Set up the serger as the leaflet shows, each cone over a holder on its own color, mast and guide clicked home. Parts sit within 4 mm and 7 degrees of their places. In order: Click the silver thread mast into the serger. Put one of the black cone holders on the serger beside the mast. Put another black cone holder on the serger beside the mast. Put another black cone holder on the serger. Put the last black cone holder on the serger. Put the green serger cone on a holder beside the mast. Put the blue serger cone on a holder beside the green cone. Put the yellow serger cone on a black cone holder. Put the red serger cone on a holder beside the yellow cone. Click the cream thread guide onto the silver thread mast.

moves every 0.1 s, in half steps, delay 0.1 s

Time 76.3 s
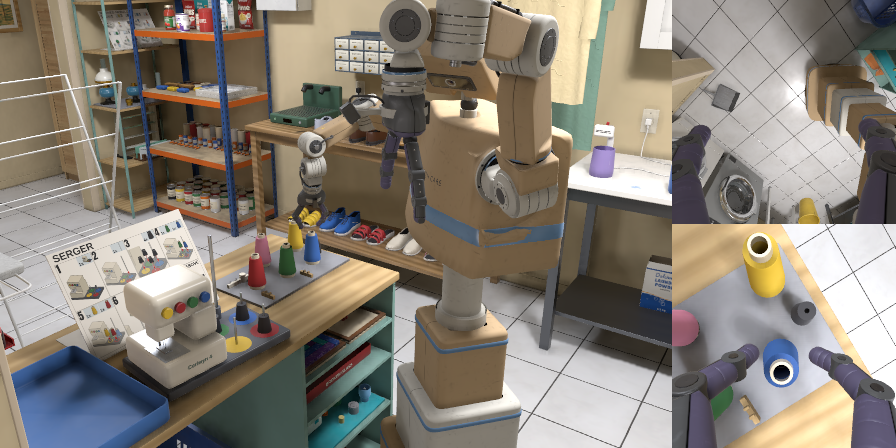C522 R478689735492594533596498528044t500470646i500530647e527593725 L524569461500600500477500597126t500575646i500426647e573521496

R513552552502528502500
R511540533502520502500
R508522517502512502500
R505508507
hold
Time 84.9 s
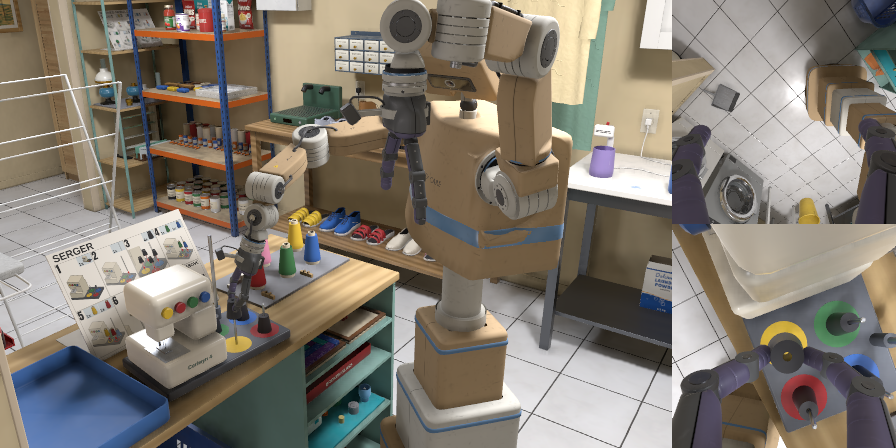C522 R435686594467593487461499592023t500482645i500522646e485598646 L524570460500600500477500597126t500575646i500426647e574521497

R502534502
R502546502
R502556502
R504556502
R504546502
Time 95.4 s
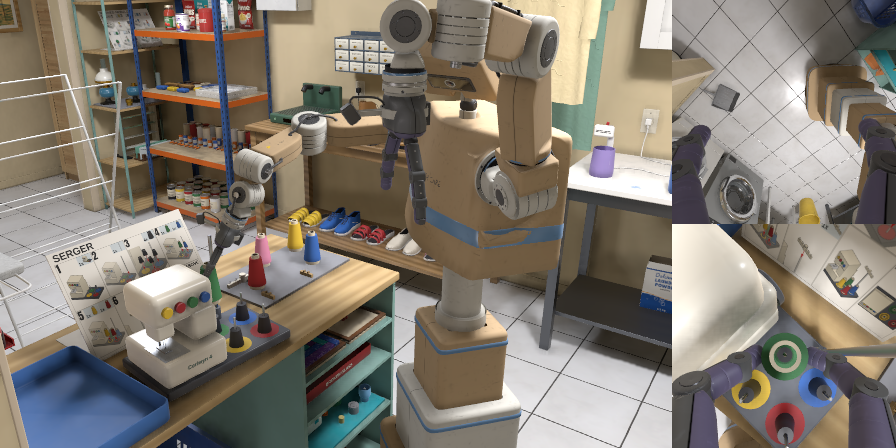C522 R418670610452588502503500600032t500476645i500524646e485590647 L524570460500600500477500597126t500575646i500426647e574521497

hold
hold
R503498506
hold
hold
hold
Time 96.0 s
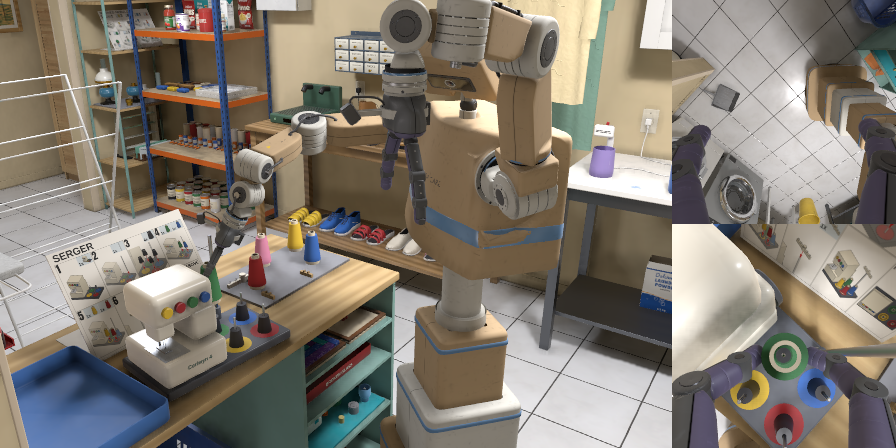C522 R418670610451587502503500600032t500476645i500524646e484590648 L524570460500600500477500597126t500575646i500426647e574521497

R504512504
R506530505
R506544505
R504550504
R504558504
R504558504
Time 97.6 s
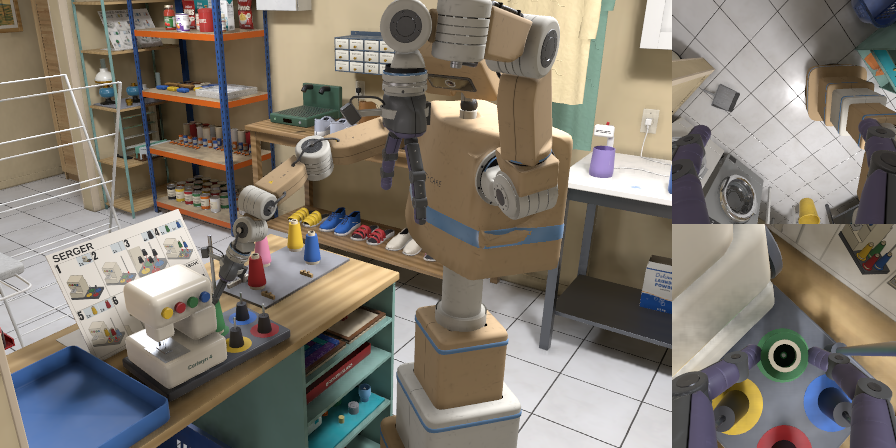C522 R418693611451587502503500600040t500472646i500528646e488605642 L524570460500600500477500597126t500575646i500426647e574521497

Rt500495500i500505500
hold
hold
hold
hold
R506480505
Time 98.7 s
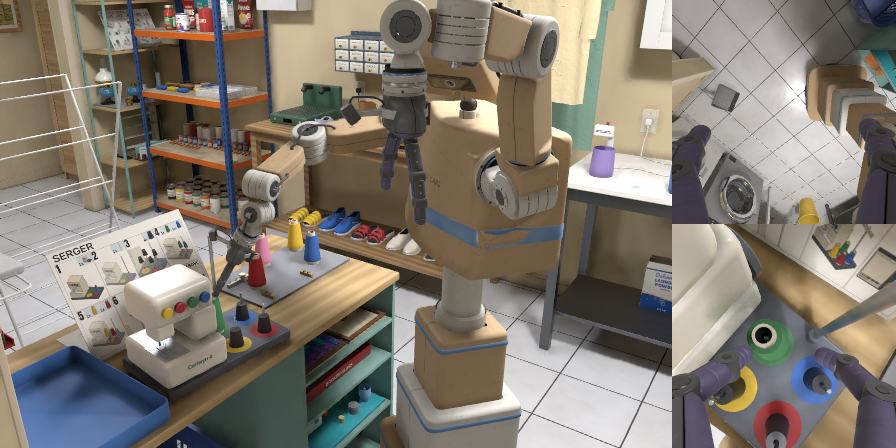C522 R424683617452588505513501599055t500464646i500535646e485598653 L524570460500600500477500597126t500575646i500426647e574521497

R556482586500528498500
R553490590500528498500
R549496593500526496500
R547500595500526496500e510488561
R547502595500524498500e511472555
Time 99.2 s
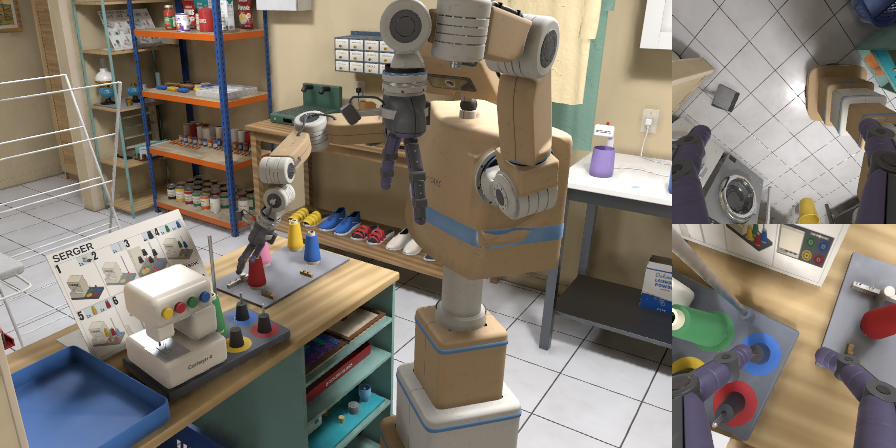C522 R439679641456588516536501593055t500464646i500536646e485595673 L524570460500600500477500597126t500575646i500426647e574521496

R547502595500524498500e515476556
R547504595500526496500
R545504595498526496500
R545504595498526498500
R545504593500526498500
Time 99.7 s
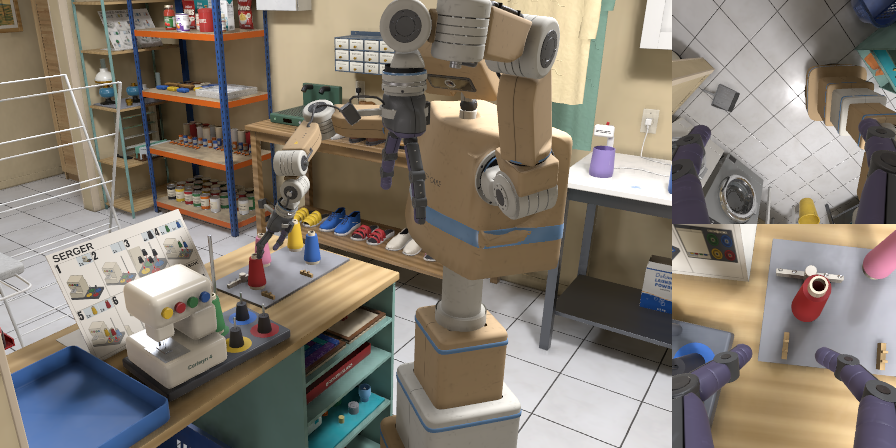C522 R451681667462589524557502582055t500464646i500536646e491591690 L524570460500600500477500597126t500575646i500426647e574522496

R543504591500526498500
R543504593500526498500
R543504593500524498500
R543504593500524498500
R543506591500524498500
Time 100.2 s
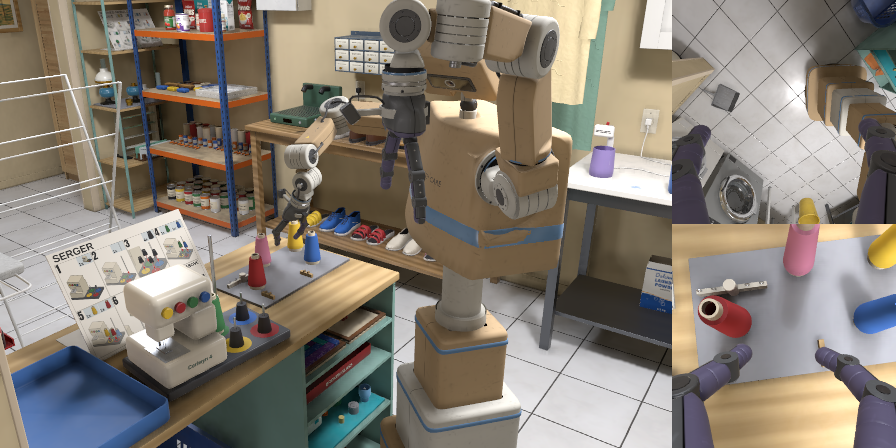C522 R463683693471590532575501566055t500464646i500536646e503591708 L524569460500600500477500597126t500575646i500426647e574522496

R543506593500524498500
R543506595500524498500
R541504589500522500500
R538504582500522500500
R531504567500518500500
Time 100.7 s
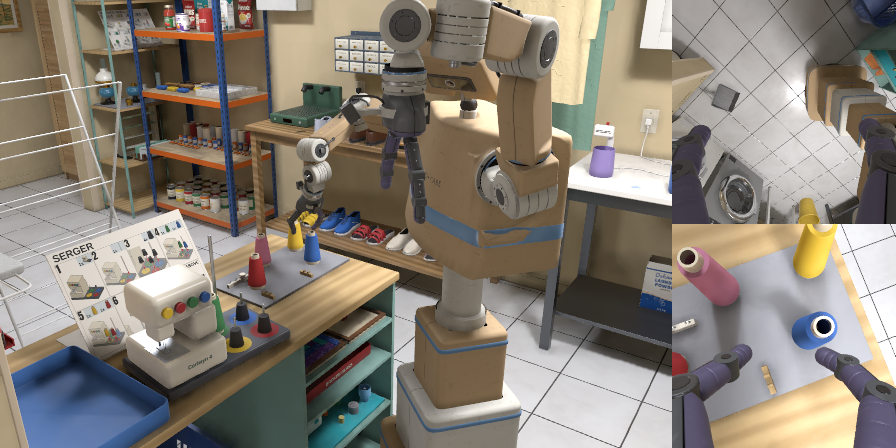C522 R475685718480591537588500547055t500464646i500536646e520592721 L524569461500600500477500597126t500575646i500426647e574522496

R525502551500514500500
R515500532500508500500
R509498515
hold
R502496498502500500500
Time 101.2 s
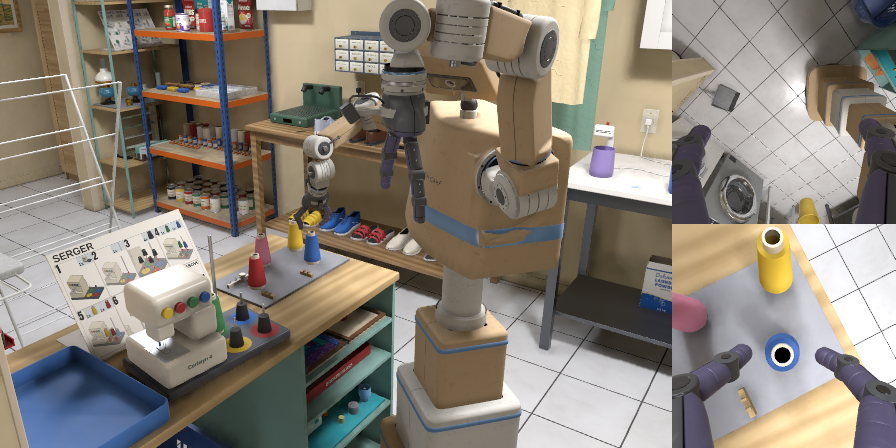C522 R479686728483591538592500539055t500464646i500536646e528592725 L524569461500600500477500597126t500575646i500426647e573522496

hold
hold
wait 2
R502496496
R501496494
hold
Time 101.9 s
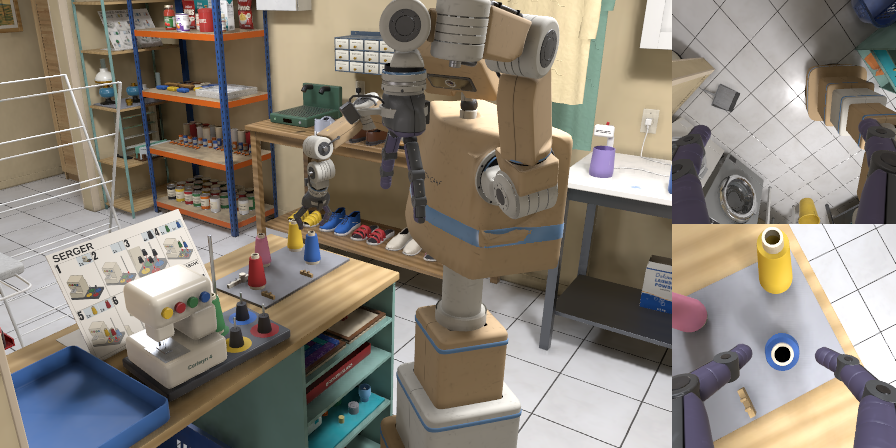C522 R479686728483591539592500539055t500464646i500536646e528592725 L524569461500600500477500597126t500575646i500426647e574522496

R502496498
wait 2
R502512498
R502526500
R502538500
R502542500
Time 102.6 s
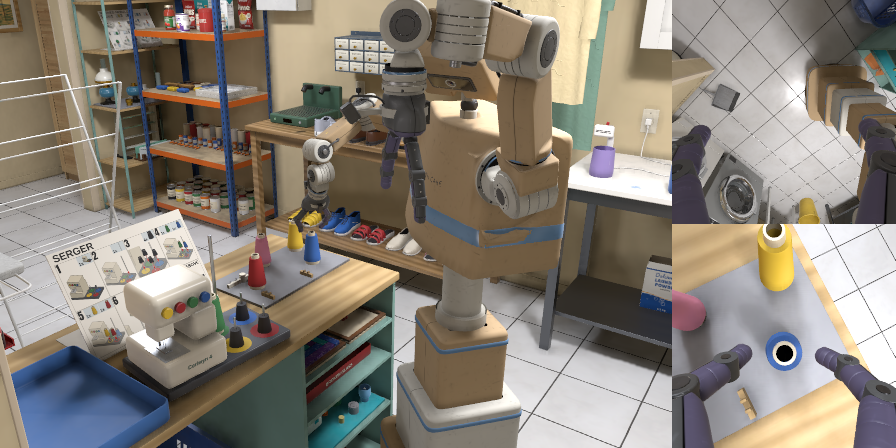C522 R479689728484591539592500539055t500464646i500536646e526593724 L524569460500600500477500597126t500575646i500426647e574522496

R504534500
R504524498
R504510498
hold
hold
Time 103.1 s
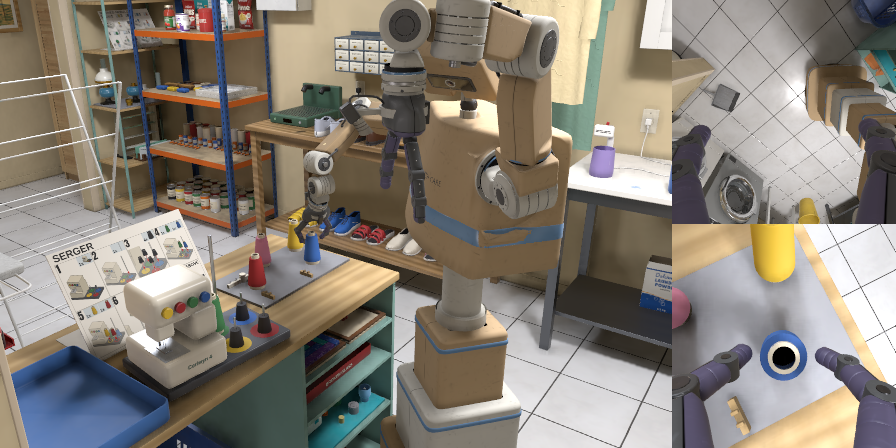C522 R479698728483590539592500539055t500464646i500536646e523596723 L524569461500600500477500597126t500575646i500426647e574522496

Rt500505500i500495500
hold
Ri500495500
Rt500504500i500495500
Rt500504500i500495500
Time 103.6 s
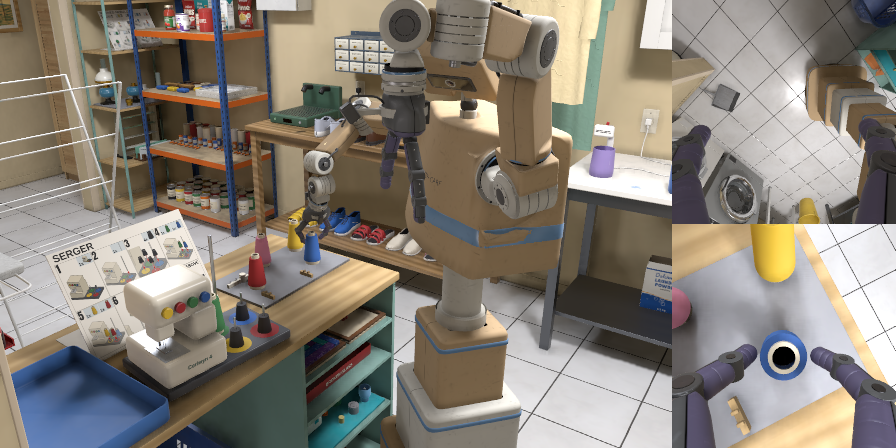C522 R479698728483591539592500539046t500468646i500531646e523595723 L524569461500600500477500597126t500575646i500426647e574522496

Rt500504500i500495500
Rt500504500i500495500
Rt500499500i500495500
Rt500510497i500484495
Rt500523492i500468486
Rt500533485i500458476
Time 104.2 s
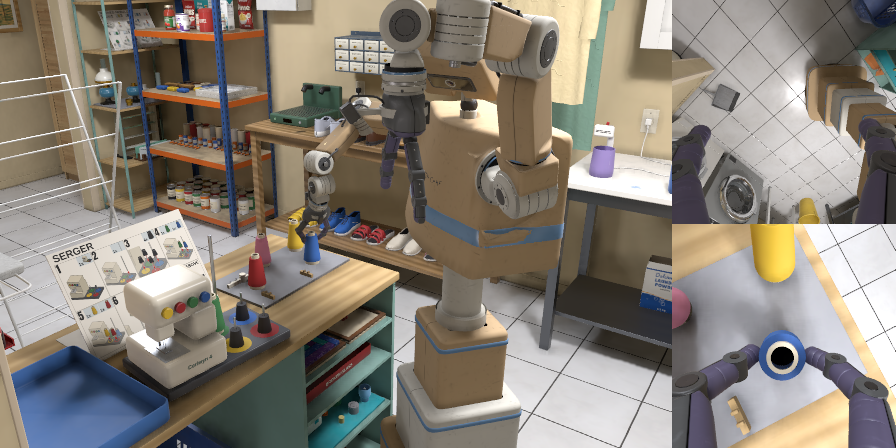C522 R479698728483591539592500539035t500472645i500524646e523595723 L524569461500600500477500597126t500575646i500426647e574522496

Rt500532486i500459477
Rt500532486i500458477
hold
Ri500457477
R500494498
R499482490500498500500
R494468477500492500500
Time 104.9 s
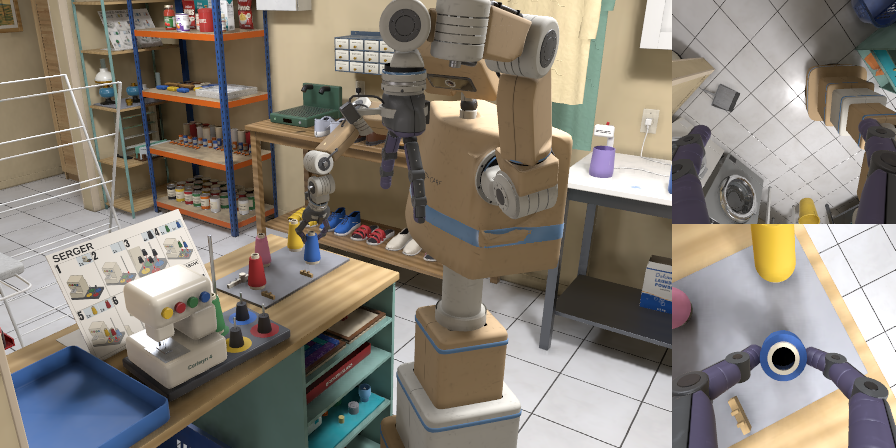C522 R479697727483591539592500540033t500474645i500524646e523595723 L524569461500600500477500597126t500575646i500426647e574522496

R488456461500482500500
R481446444500476500500
R475442431500470500500
R470442421500466500500e469480487
R470446419500466500500e464482478
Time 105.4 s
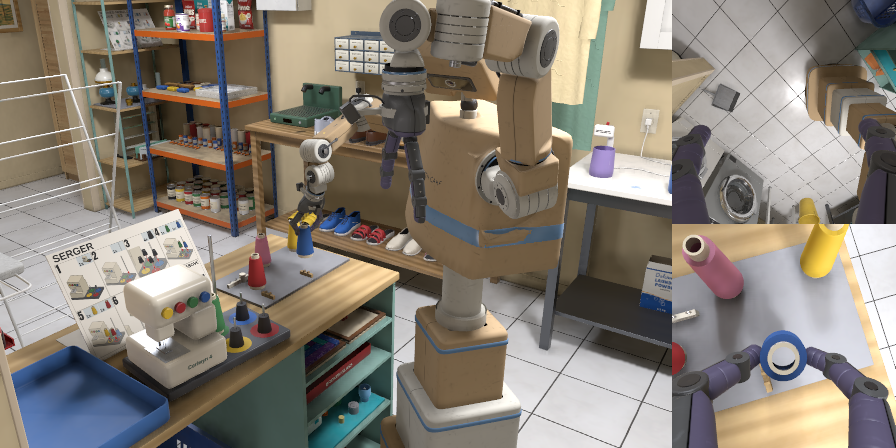C522 R473685713475591534581500559033t500474645i500524646e523593723 L524569461500600500477500597126t500575646i500426647e574522496

R468450416502466500500e456486476
R466460414500466500500e449486467
R463466410500468500500e444480458 Le498502498
R463474410500468498500e440480452
R461484408500468498500e441484446
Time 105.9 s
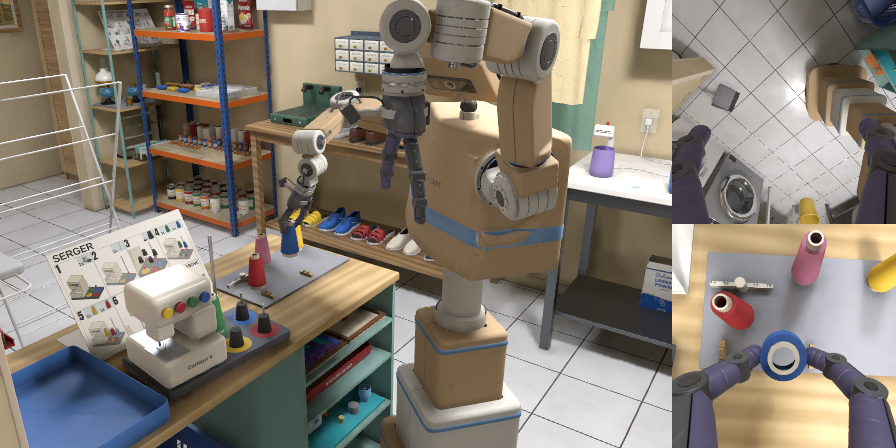C522 R463673689465590525558500581033t500474645i500524646e511588715 L524569460500600500477500597126t500575646i500426647e574522496

R461490408500466500500e449492447
R461490408498466502500e457492449
R461490408498466500500
R461490410500466500500
R459490405500466502500
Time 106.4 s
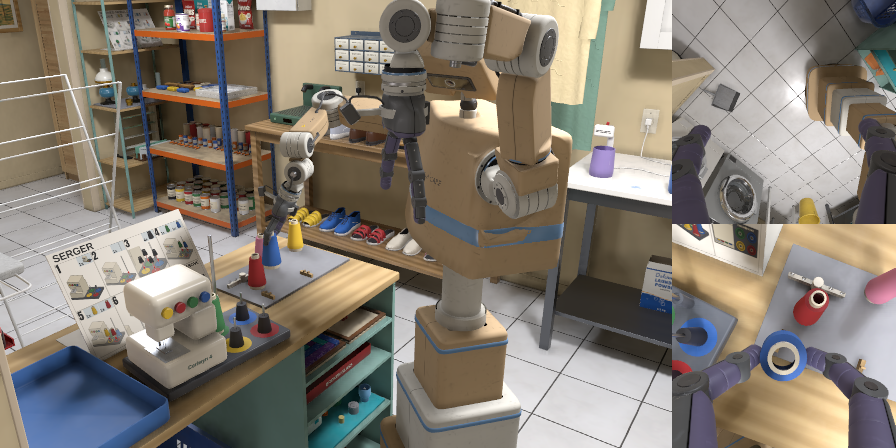C522 R451671663460591513529499596033t500474645i500524646e497585700 L524569460500600500477500597126t500575646i500426647e574521497

R459490407498466502500
R459490407498466500500
R461492412498468500500
R466492420498472502500
R471494431500476502500
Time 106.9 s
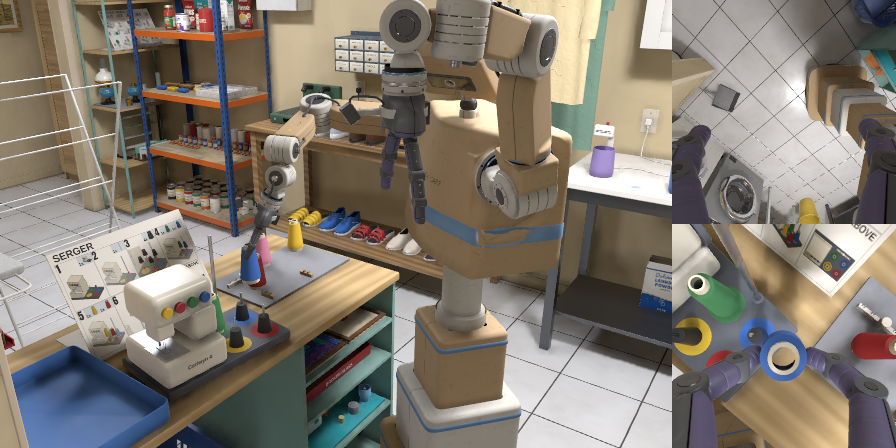C522 R439670638458591500498500600033t500474645i500524646e489585684 L524570460500600500477500597126t500575646i500426647e574521497

R479494452500482502500
R487496471498488502500
R495496487498494500500
hold
hold
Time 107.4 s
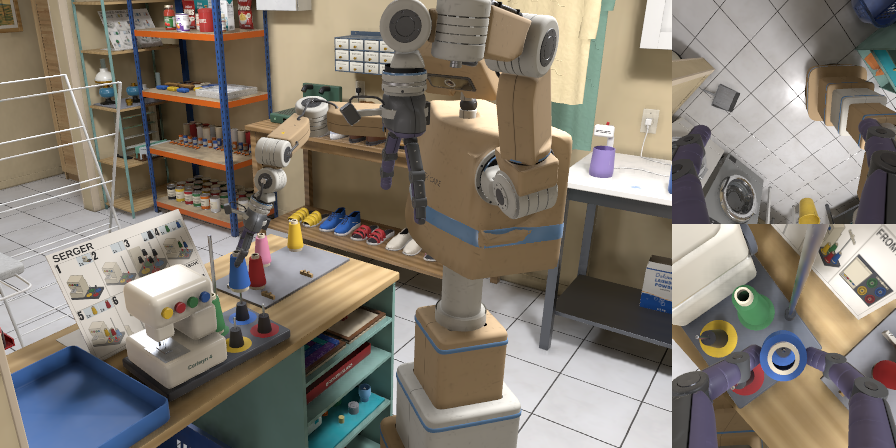C522 R434670627458591494486500599033t500474645i500524646e486585676 L524570460500600500477500597126t500575646i500426647e574521497

hold
hold
hold
R504498504
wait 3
R502512502
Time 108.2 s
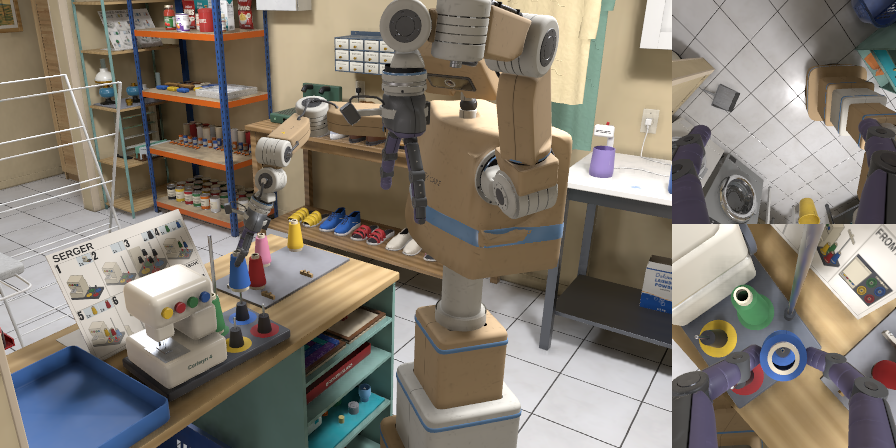C522 R434670628458591494486500599033t500474645i500524646e486585676 L524570460500600500477500597126t500575646i500426647e574521497

R502528502
R504542500
R504554500
R502560502
R502558502
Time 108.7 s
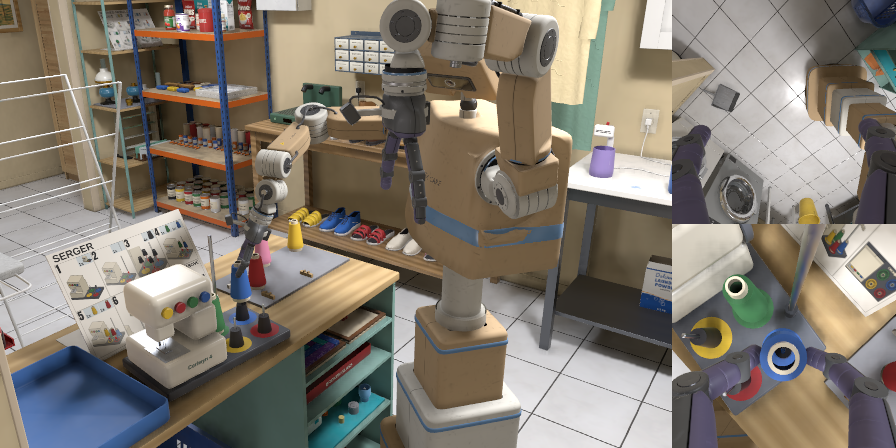C522 R434679628458591494486500599033t500474645i500524646e486591675 L524570460500600500477500597126t500575646i500426647e574521497

R504546502
R504534500
R502524500
R504516502t500524491i500466485
R502506502t500508498i500488497
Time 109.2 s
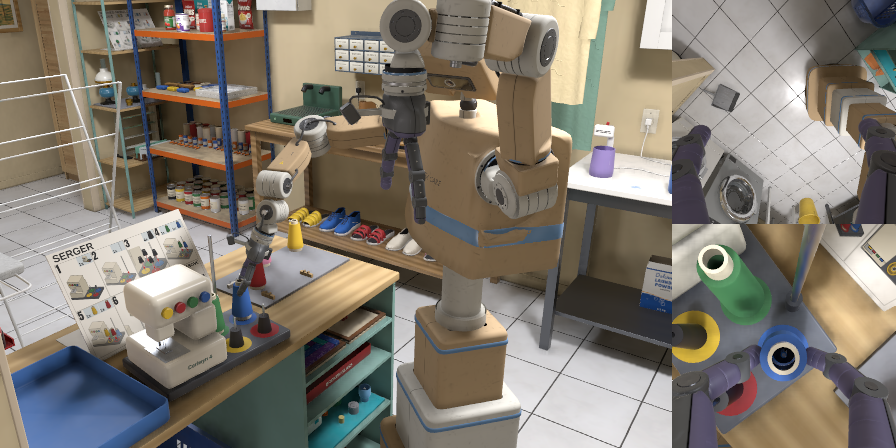C522 R434692628458591494486500599033t500474645i500524646e486599673 L524570460500600500477500597126t500575646i500426647e574521497

Rt500499500i500501500
Rt500497500i500503500
Rt500496500i500504500
Rt500491500i500509500
hold
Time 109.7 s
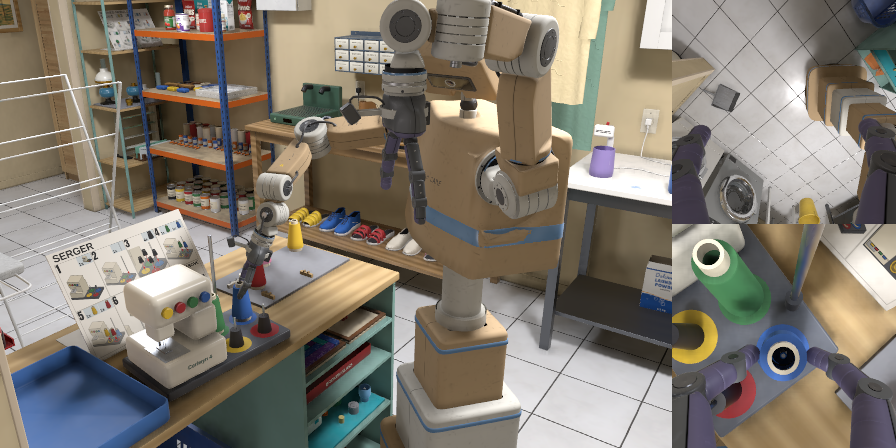C522 R434693628458591494486500599042t500470645i500528646e486599673 L524570460500600500477500597126t500575646i500426647e574521497

Rt500496500
Rt500500501
hold
hold
R504478504
R505458511500502500500
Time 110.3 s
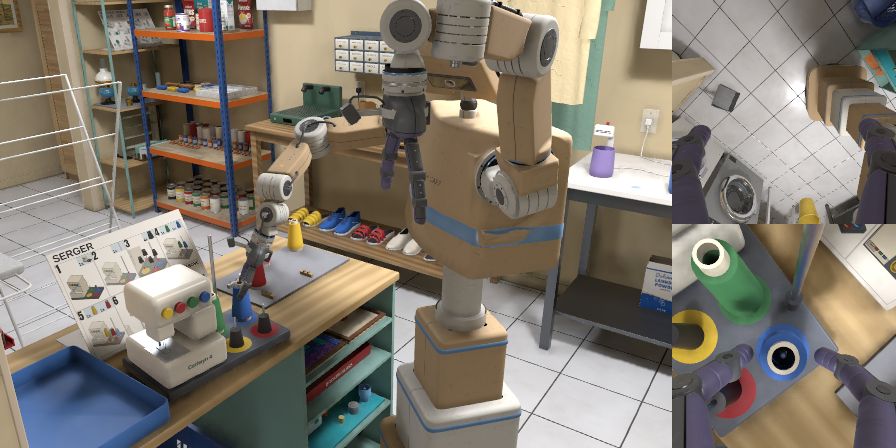C522 R434693628458591494486500599054t500465646i500535646e486599673 L524570460500600500477500597126t500575646i500426647e574521497

R509444529500510500500
R519440550500518500500t500499500i500501501
R527452577500526500500
R531470597500534500500
R530486603500536500500
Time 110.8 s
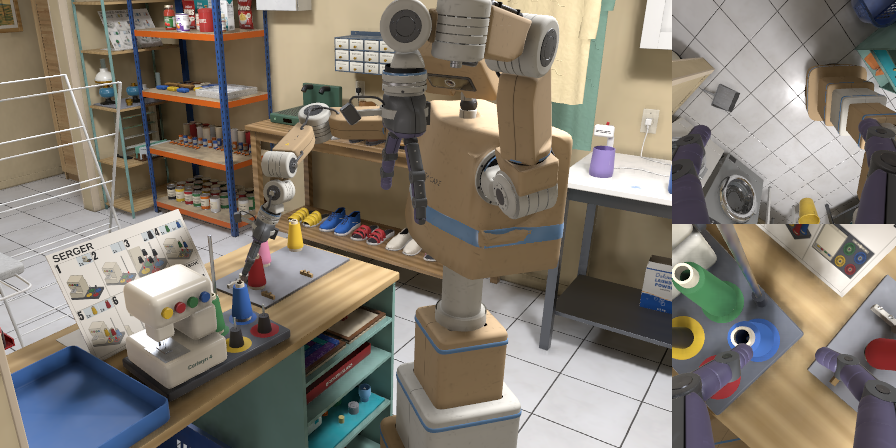C522 R439680642457590501502500600055t500464646i500536647e488591683 L524570460500600500477500597126t500575646i500426647e574521497

R530496605500534498500
R528500605500532498500
R528502607502532500500
R528504607502532500500
R526506605500530500500
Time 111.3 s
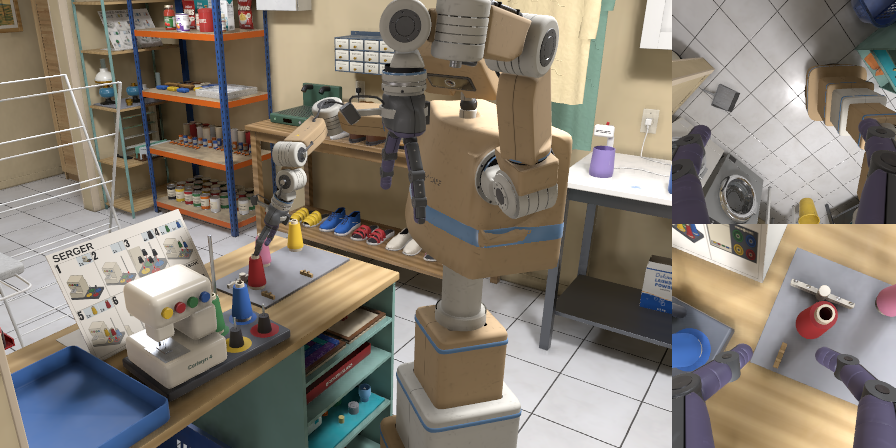C522 R446679671460591514533500594056t500464646i500536647e498591701 L524569460500600500477500597126t500575646i500426647e574521497

R524506607500530500500
R523506609500530500500
R524504607502530500500
R522504607502532500500
R522506605500532500500
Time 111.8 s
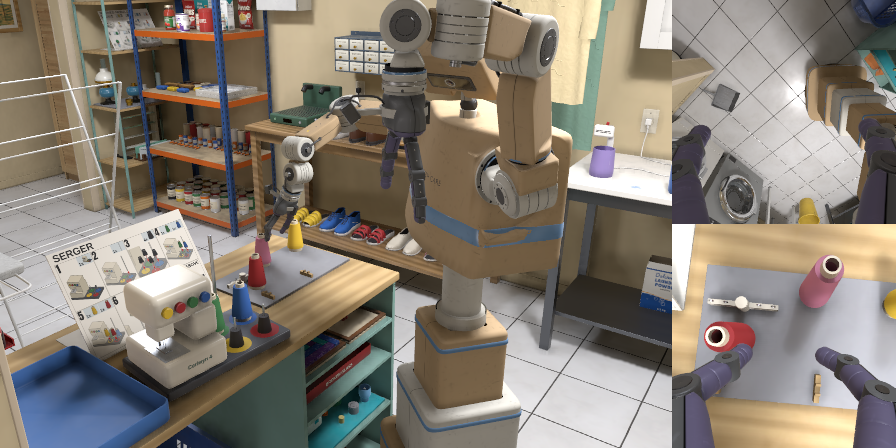C522 R453682701466591525559500581056t500464646i500536647e511592715 L524569460500600500477500597126t500575646i500426647e574521496

R522506603500532500500
R522504605502530500500
R522504607502530500500
R524504607500530500500
R522504603500528500500
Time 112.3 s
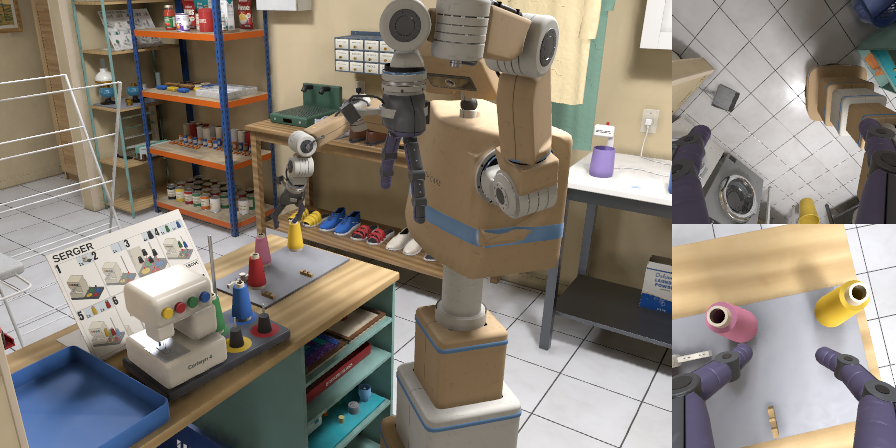C522 R459684731475591534580500559056t500464646i500536647e520592721 L524569461500600500477500597126t500575646i500426647e573521496

R521504597502528500500e496498500
R518502584502526500500
R512498559502518502500
R510500537502510500500
R506498517502506500500
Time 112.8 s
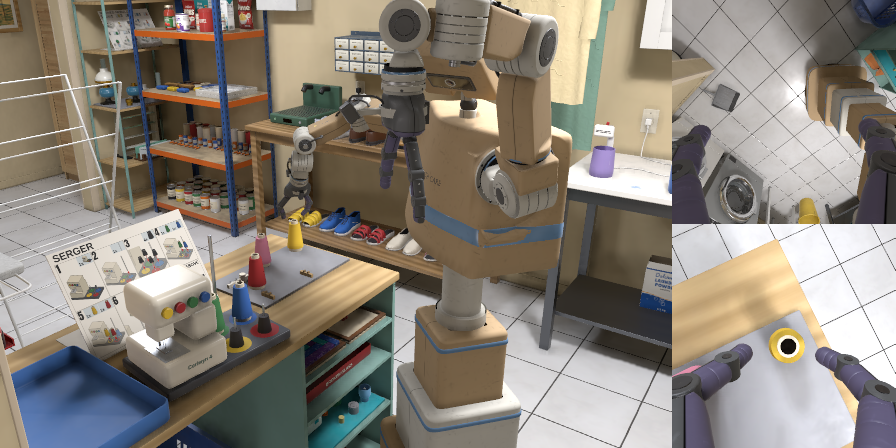C522 R463686754483591538591500541056t500464646i500536647e521593722 L524569461500600500477500597126t500575646i500426647e573521496

hold
R502496498
hold
R502498498
R502510498
R502526498
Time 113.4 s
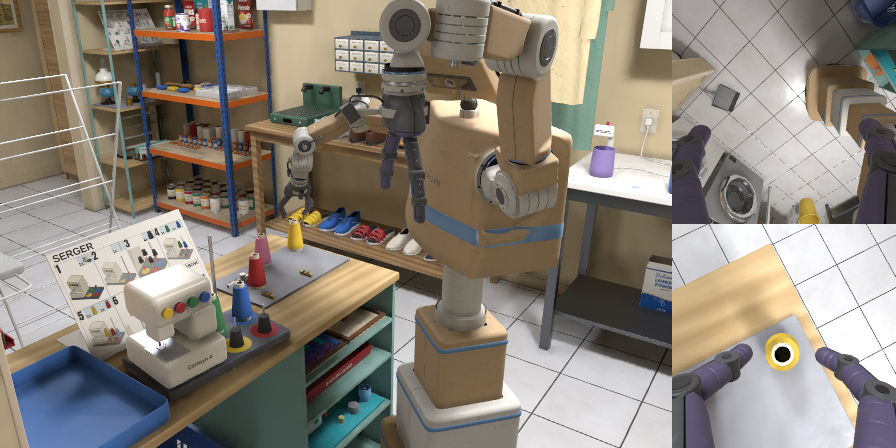C522 R463687755484591539592500539056t500464646i500536647e521593722 L524569461500600500477500597126t500575646i500426647e573521496

R502536496
R502540496
R502534498500498502500
R502522498
R502510498
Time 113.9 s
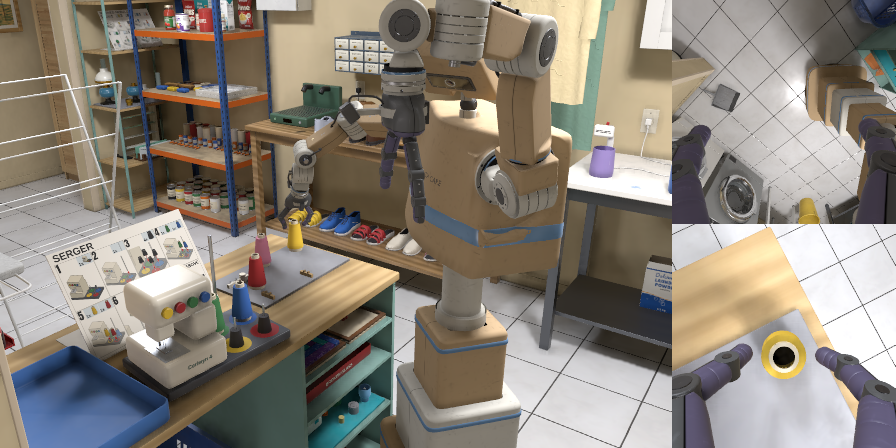C522 R463697755483591539592500540056t500464646i500536647e517598719 L524569461500600500477500597126t500575646i500426647e573521496

hold
hold
Rt500505500i500495500
hold
Rt500505500i500495500
Rt500506500i500494500
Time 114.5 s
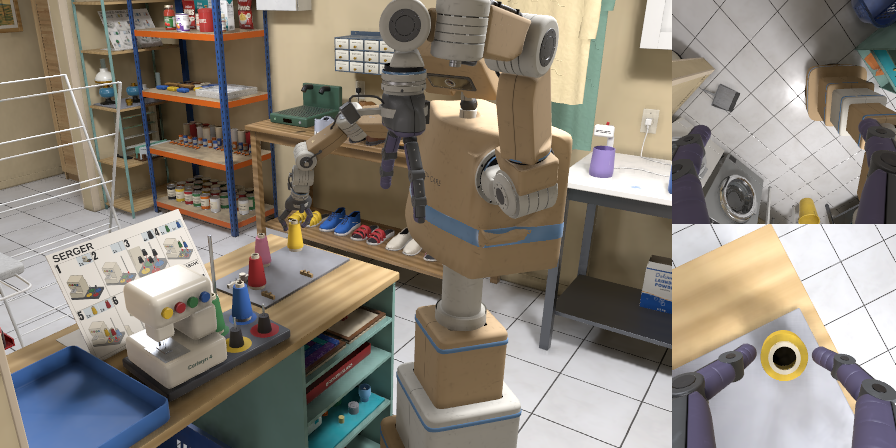C522 R463698755483591539592500540048t500468646i500532647e516598718 L524569461500600500477500597126t500575646i500426647e573521496

Rt500506500i500494500
Rt500506500i500494500
Rt500506500i500494500
Rt500507498i500490497
Rt500518493i500472489
Rt500529487i500457478
